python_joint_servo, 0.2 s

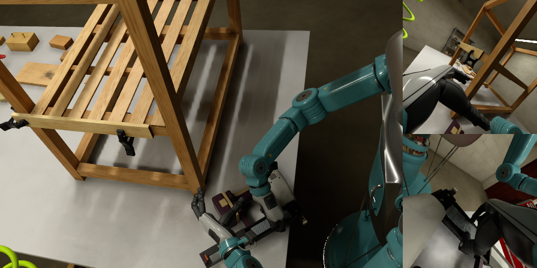R joints 68 -2 -74 66 -94 71 101, 440 119 38, 11 10 -99, -67 74 0, 16, tips 17 25 107, 17 67 108, 6 45 62. L joints 33 25 3 104 87 -61 33, 565 172 289, 0 -98 -20, -99 2 -10, 96, tips 15 12 123, 21 -106 124, 4 -106 125. Torso joints 214. Camera 357 616 1210, 27 -55 -79, -96 -23 -16
right.servo_j([1.193, -0.028, -1.287, 1.149, -1.641, 1.241, 1.768])
right.gripper.move(0.016)
right.move_thumb(0.017, 0.025, 0.107)
right.move_index(0.017, 0.067, 0.108)
right.move_middle(0.006, 0.045, 0.062)
left.servo_j([0.576, 0.445, 0.053, 1.810, 1.515, -1.073, 0.573])
left.gripper.move(0.096)
left.move_thumb(0.015, 0.012, 0.123)
left.move_index(0.021, -0.106, 0.124)
left.move_middle(0.004, -0.106, 0.125)
torso.move(0.214)

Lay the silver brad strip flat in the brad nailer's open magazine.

right.servo_j([1.193, -0.028, -1.288, 1.148, -1.643, 1.240, 1.768])
right.gripper.move(0.018)
right.move_thumb(0.017, 0.023, 0.107)
right.move_index(0.017, 0.069, 0.108)
